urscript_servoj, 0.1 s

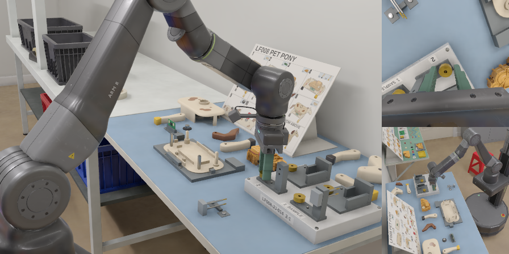R joints 12 45 74 0 60 36, 595 -178 61, 0 0 -100, 75 66 0, 34. Torso joints 368. Base. Camera -289 -642 545, 73 58 -36, 63 -77 3
servoj([0.2060, 0.7885, 1.2984, 0.0030, 1.0531, 0.6359])
rq_move(176)
set_torso([0.368])
set_base([0.000, 0.000, 0.0000])

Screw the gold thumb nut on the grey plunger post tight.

servoj([0.2052, 0.7866, 1.3017, 0.0011, 1.0482, 0.4768])
set_base([0.000, 0.000, -0.0001])
